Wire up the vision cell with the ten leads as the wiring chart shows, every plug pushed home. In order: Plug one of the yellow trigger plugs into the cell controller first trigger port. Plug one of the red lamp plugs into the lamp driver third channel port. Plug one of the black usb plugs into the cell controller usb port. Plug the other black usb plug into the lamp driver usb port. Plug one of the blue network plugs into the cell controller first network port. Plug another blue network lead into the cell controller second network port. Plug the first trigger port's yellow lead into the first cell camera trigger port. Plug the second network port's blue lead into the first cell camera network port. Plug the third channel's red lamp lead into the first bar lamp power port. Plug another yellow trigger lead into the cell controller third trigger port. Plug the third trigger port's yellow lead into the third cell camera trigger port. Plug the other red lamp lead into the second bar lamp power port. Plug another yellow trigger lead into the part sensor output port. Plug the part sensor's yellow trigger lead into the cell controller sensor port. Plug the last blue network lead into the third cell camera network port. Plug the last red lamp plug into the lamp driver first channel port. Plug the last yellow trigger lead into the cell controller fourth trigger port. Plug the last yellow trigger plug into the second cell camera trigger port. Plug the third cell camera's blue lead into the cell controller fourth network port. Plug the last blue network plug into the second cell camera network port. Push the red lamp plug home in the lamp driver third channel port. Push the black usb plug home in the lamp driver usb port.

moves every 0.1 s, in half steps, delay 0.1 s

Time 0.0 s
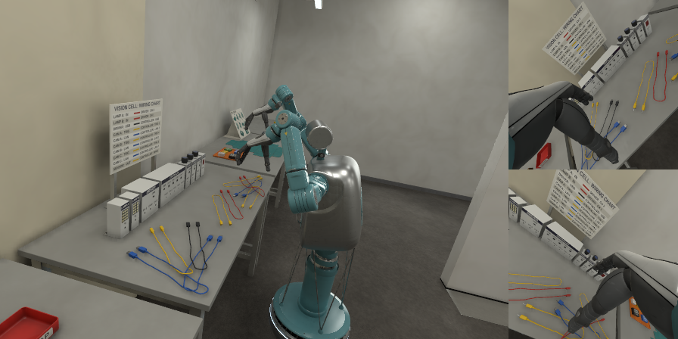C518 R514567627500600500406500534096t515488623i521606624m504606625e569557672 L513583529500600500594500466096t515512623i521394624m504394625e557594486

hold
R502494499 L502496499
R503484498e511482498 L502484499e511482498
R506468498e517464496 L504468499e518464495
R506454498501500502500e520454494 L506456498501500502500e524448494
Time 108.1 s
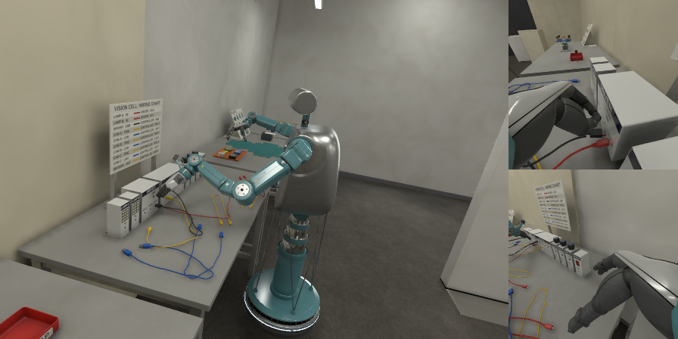C518 R487612756509574434401500487096t515488623i521606624m504606625e572586765 L413644562438579506506497600000t509451619i519455620m507455562e508624551

L495500503t506511505i497487505m499502509
Lt505507505i496491505m499502512
Lt505506504i496493504
Li498497502
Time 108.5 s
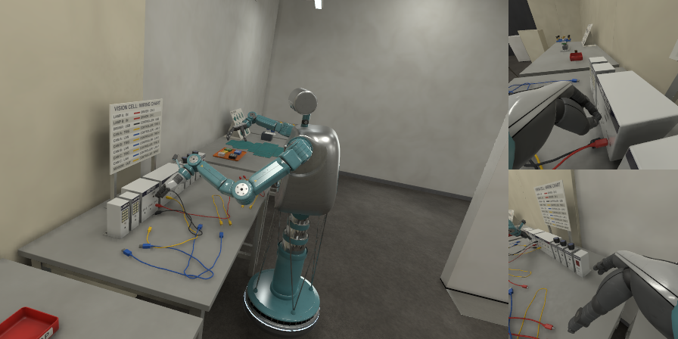C518 R487612756509574434401500487096t515488623i521606624m504606625e572586765 L413645562438579506506497600000t510455622i518448623m506457569e507623552

L508498497t502504500i499499500
L521496496500504500500
L524496494497510499500
L518496495496520498500
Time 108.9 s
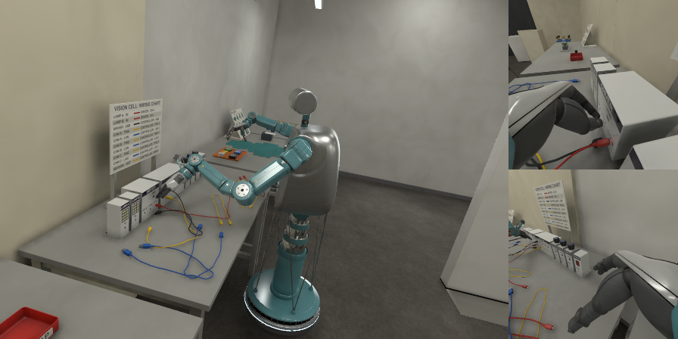C518 R487612756509574434401500487096t515488623i521606624m504606625e572586765 L415644562438579507507497600000t515460624i516444625m506457574e509624550

L514498496495528496500
L516498495494532494500
L517496496492536496500
L517498496492538496500
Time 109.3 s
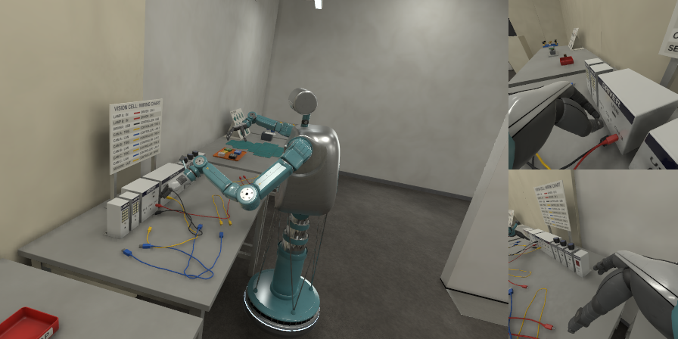C518 R487612756509574434401500487096t515488623i521606624m504606625e572586765 L419644561442580514525501597000t515462624i516444625m506457574e514625542

L516500499494536494500
L516498499494536494500e523480451
L516498499492536496500e523476451
L516500499492536496500e522476454
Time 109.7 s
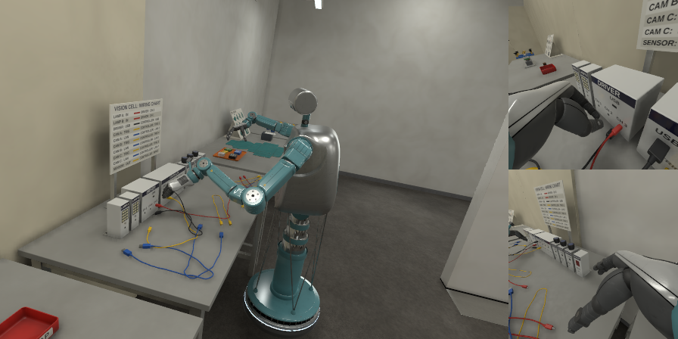C518 R487612756509574434401500487096t515488623i521606624m504606625e572586765 L423643561451583525551505586000t515462624i516444625m506457574e519622532

L516500502495536496500
L516502502494536494500
L516500502494536494500
L516502502494536494500
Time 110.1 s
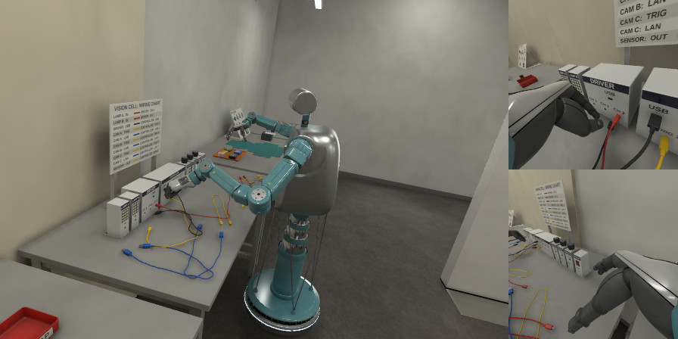C518 R487612756509574434401500487096t515488623i521606624m504606625e572586765 L426643561459586531569507572000t515462624i516444625m506457574e524617523

L516502502495536496500
L515504505493536497500
L515504505492536496500
L514504503493536493500
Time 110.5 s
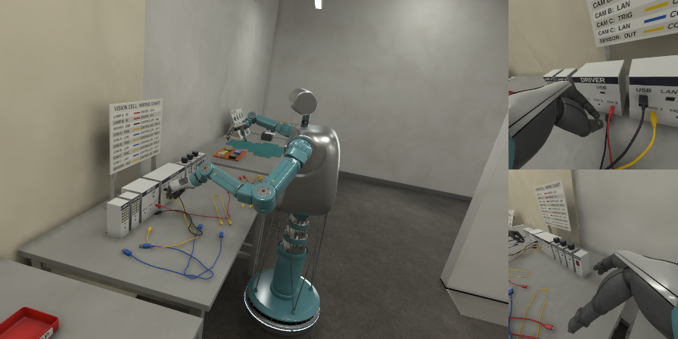C518 R487612756509574434401500487096t515488623i521606624m504606625e572586765 L430644562473589536588507548000t515462624i516444625m506457574e527611517

L514504503494536494500
L512506504494536494500
L512510504492536496500
L512510504492536496500
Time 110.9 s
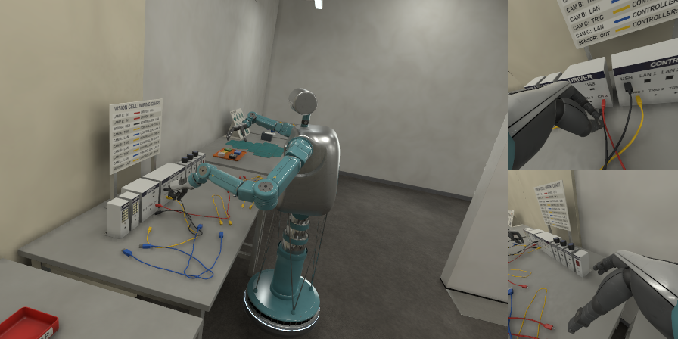C518 R487612756509574434401500487096t515488623i521606624m504606625e572586765 L434645563487592537597505522000t515462624i516444625m506457574e528606514

L511512505494536494500
L508512504494538494500
L507514503495536496500
L505514504493530497500
